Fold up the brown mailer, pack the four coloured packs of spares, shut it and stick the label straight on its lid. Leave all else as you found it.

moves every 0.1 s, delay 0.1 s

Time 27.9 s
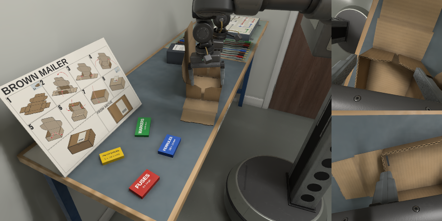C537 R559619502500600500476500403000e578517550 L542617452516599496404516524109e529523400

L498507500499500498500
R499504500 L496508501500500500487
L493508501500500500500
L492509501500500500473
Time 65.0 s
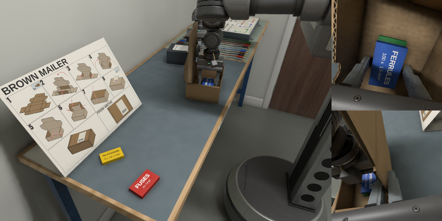C537 R533605497481557420403500523007e600546583 L548634480500600500403500526064e535534429

L500459499e497467495
L498448492
L497452481499500499516
L493463462
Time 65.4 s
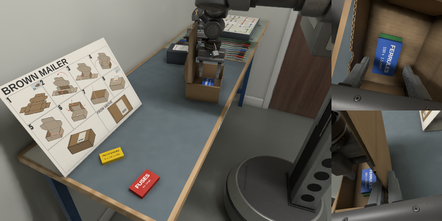C537 R533605497481557420403500523007e599546583 L548618478500600500403500526064e533521424

L489477445
L487486435500501500500e492485436
L487489432
L487490433500501500500
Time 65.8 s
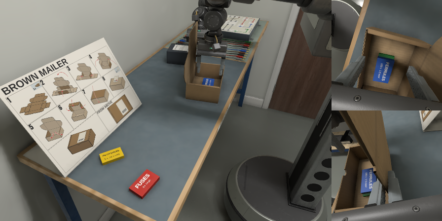C537 R533605497481557420403500523007e600546583 L543609457500600500404500527080e530514400

L485492434500502499500
L479499437499503499500
L472505439499504500500e512502439
L467511440499505500500e514505446
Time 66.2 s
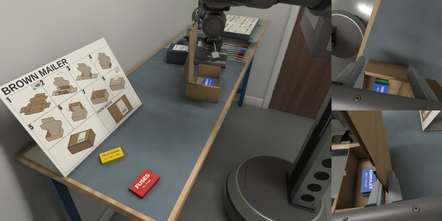C537 R533605497481557420403500523007e600546583 L536607431501600500404500530080e533514372

L465514442500506500500e516508450
L465515443500506500500e517510455
L465515443500506501500e517510461
L465514443500506501500e516508468
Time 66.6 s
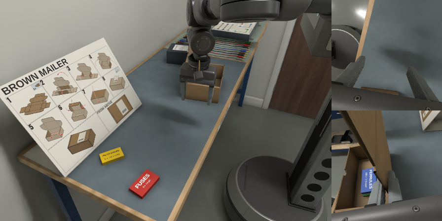C537 R533605497481557420403500523007e600546583 L522612407501600500407501537080e539517354

L464514443500507500500
L464515443499507500500
L464515443499506501500
L464514444500506501500
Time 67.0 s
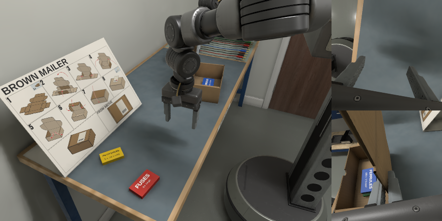C537 R533605497481557420403500523007e600546583 L507618385501600500411501545080e544521345

L465514444500506501500
L464514444500506501500e499517499
L465514445499506501500e494520506
L467515448499506500500
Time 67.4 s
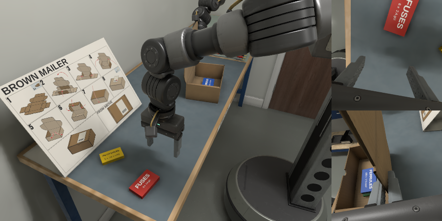C537 R533605497481557420403500523007e600546583 L493624362500600500415500552080e544527344

L471514456499505500500
L481508474500503501500
L492503491
hold
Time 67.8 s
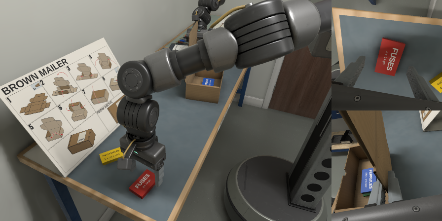C537 R533605497481557420403500523007e600546583 L484628347500600500418500557080e540532350

hold
hold
hold
L499501502
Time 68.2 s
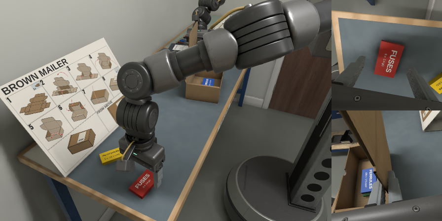C537 R533605497481557420403500523007e600546583 L484628347500600500418500557080e540532350

hold
L499500501
hold
hold
hold
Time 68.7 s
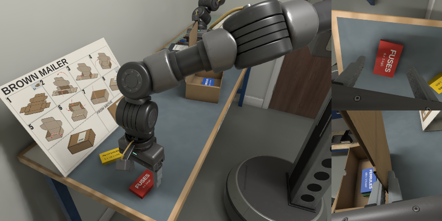C537 R533605497481557420403500523007e600546583 L483629347500600500418500557080e540533351

L500508501500501500486
L499516502
L498521502
L498520501
L499513501
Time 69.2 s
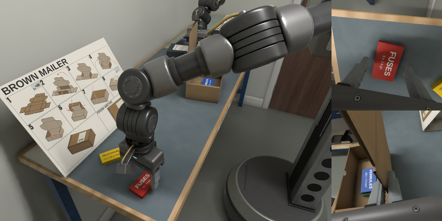C537 R533605497481557420403500523007e600546583 L483635348500600500418500558066e539538354

hold
hold
L500500500500500500479
hold
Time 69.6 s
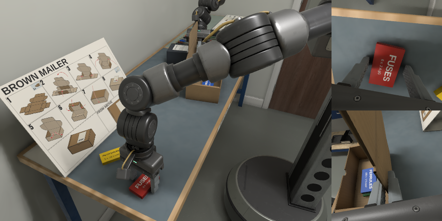C537 R533605497481557420403500523007e600546583 L483637348500600500418500558066e539539354

hold
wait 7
L500500499
hold
hold
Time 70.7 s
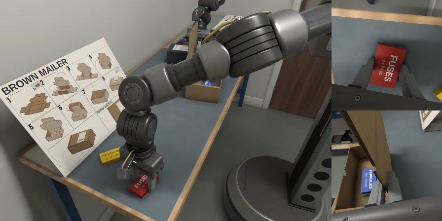C537 R533605497481557420403500523007e600546583 L483637348500600500418500558048e539539354

hold
L503473504
L507449510500499500500
L515442523500497500500
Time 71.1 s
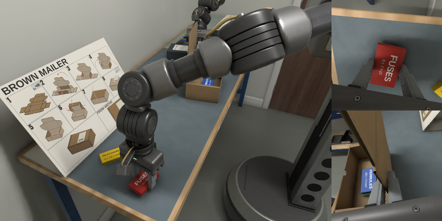C537 R533605497481557420403500523007e600546583 L484628349500600500418500557048e541532350

L524453536500496500500
L530470548500495499500
L534483555500494499500
L536491559500494499500
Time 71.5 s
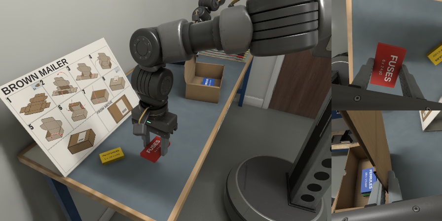C537 R533605497481557420403500523007e600546583 L495614366500600499414500552048e546523342

L537492560500494500500e498493504
L538492559500494500500e493489512
L538492559501493499500e490488517
L538492560501493499500e486491524
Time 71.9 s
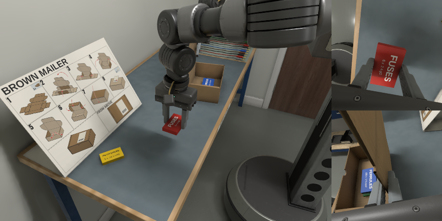C537 R533605497481557420403500523007e600546583 L510611389499600499410500544048e544520345

L538493560501493499500e484487530
L537492560500494499500e482485536
L538492559500494499500e481490543
L538492560500494499500e481494547
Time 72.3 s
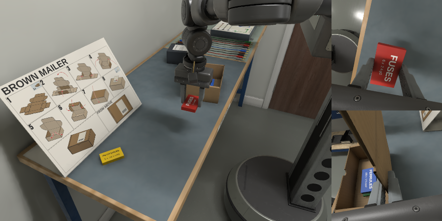C537 R533605497481557420403500523007e599546583 L525608412500600499407500536048e537515359

L537493559501493500500e483494551
L534496560501494500500e485494559
L529498563501496499500e488488566
L522503565500497499500e492491573
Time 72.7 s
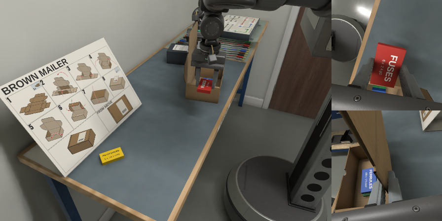C537 R533605497481557420403500523007e599546583 L538606437500600500404500528048e531512382

L516507566e496499572
L514510567e500508570
L513511567501499500500e505510568
L512514564
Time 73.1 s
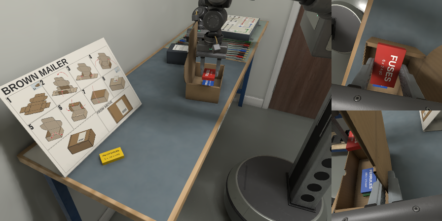C537 R533605497481557420403500523007e599546583 L545610463500600499404500526048e531513411

L511520558
L507532539
L503542518
L500540504
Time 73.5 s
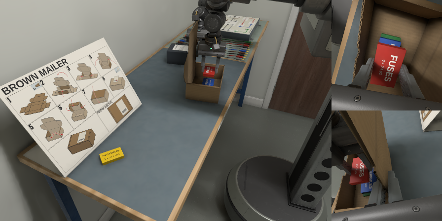C537 R533605497481557420403500523007e599546583 L548621480500600499403500526048e534524428

L499532499500500500513
L499518499
hold
hold
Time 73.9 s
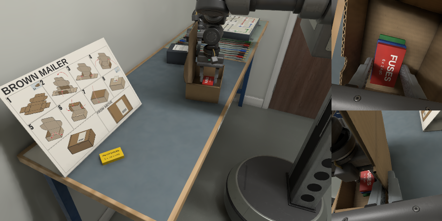C537 R533605497481557420403500523007e600546583 L548630480500600499403501526061e535530430

L500500499
hold
hold
hold
L500478500
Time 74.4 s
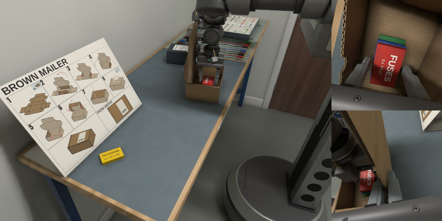C537 R533605497481557420403500523007e600546583 L548630480500600499403500526061e535530429

L499457496500500500514
L496450481
L495460462499501500500
L491472444499502500500
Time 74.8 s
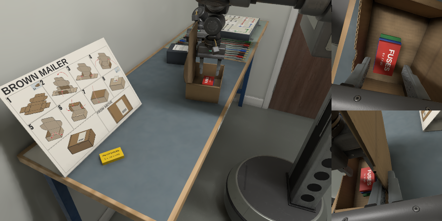C537 R533605497481557420403500523007e599546583 L547615475500600499403500526067e532518420

L489482434499502500500
L489488429499502500500
L488489428498503500500e500488432
L483491430496505501500e505485439
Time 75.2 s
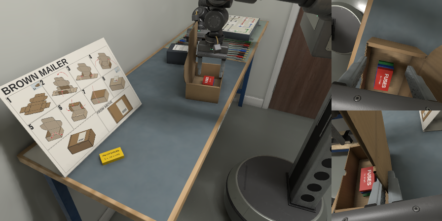C537 R533605497481557420403500523007e600546583 L543608449499600499404500529075e530513394

L475493433494508501500e509480448
L465497436493512502500e511482457
L456500441492514504500
L449506447491515505500
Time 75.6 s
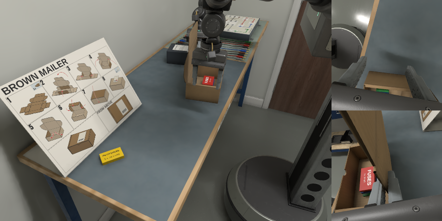C537 R533605497481557420403500523007e600546583 L531605423496600492409500541075e533507374

L444512453491516506500
L440517458491516507500
L438519461492516507500
L437519462493515508500e499520492
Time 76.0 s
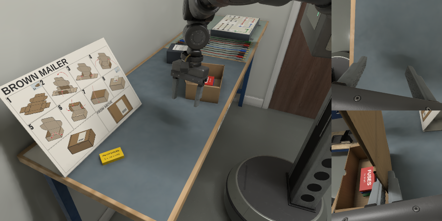C537 R533605497481557420403500523007e600546583 L509610405486597482420499560075e534511368

L437520463493515508500e500528488
L437519463493516508500e500533488
L437520463493516508500e500532491
L437520463493516508500e499527497
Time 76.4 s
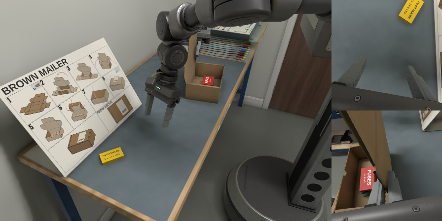C537 R533605497481557420403500523007e600546583 L484618390473594478434498575075e534522364

Re499501499 L438519464493515508500e499529501
L441518467493514508500
L449516472495513508500
L468510484497509506500
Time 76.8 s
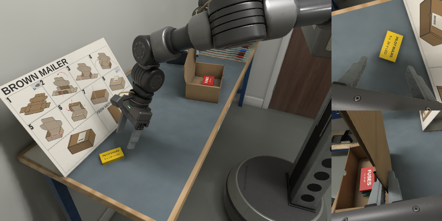C537 R533605497481557420403500523007e600546583 L461625376460588476451501587075e534533366

L487504494
hold
hold
hold
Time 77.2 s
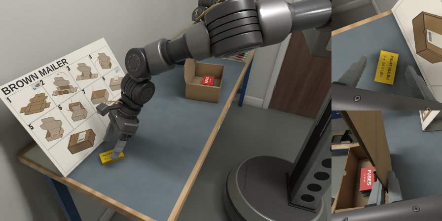C537 R533605497481557420403500523007e600546583 L455627373455586477456500590075e534534366

hold
L499501501
L500502501
L500501501
hold
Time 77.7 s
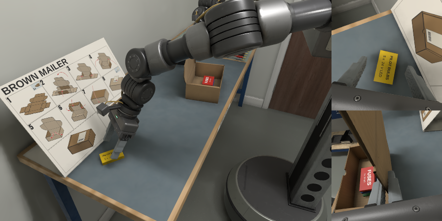C537 R533605497481557420403500523007e600546583 L455628373455586477455500590075e534534366

hold
L499508501500500500486
L499516502
L499522503e500519507
L499520503e500519506
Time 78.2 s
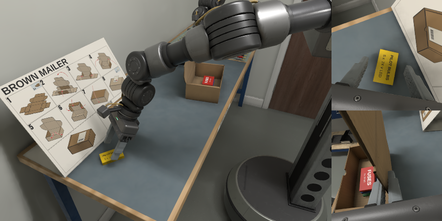C537 R533605497481557420403500523007e600546583 L455631374455586478456500590061e533539368

L500513501
hold
hold
L500500500500500500479
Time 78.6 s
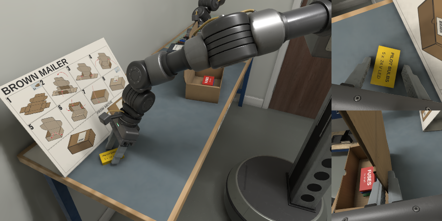C537 R533605497481557420403500523007e600546583 L455636374455586477455500590061e533542369

L500500500
hold
hold
hold
hold
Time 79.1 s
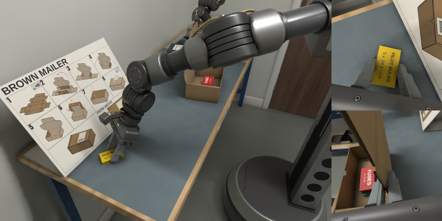C537 R533605497481557420403500523007e600546583 L455636374455586477455500590041e533542369

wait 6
L500499499
hold
hold
hold
L505473504500501500500
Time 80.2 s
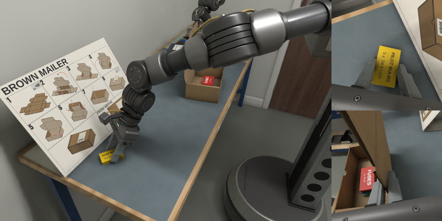C537 R533605497481557420403500523007e600546583 L455636374455586477455500590041e533542369

L512448509500502500500
L525443519500506500500
L540457528500509499500
L550474537500512499500
